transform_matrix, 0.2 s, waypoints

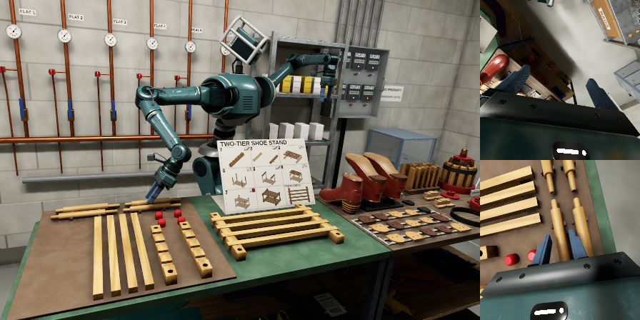R 68 -648 60, -34 -46 -82, -81 59 0, 34. L 390 335 417, 0 0 -100, 0 100 0, 110. Base. Camera 935 -1474 578, -48 83 -28, 85 52 7
right matrix: -0.486 -0.807 -0.335 0.068 -0.662 0.590 -0.462 -0.648 0.571 -0.002 -0.821 0.060; gripper: 0.034
left matrix: -1.000 -0.002 0.001 0.390 -0.002 1.000 0.000 0.335 -0.001 0.000 -1.000 0.417; gripper: 0.110
base: 0.000 0.000 0.000

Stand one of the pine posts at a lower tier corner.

right matrix: -0.486 -0.807 -0.334 0.069 -0.662 0.590 -0.462 -0.647 0.570 -0.004 -0.822 0.039
left matrix: -1.000 -0.002 0.001 0.390 -0.002 1.000 0.000 0.334 -0.001 0.000 -1.000 0.417
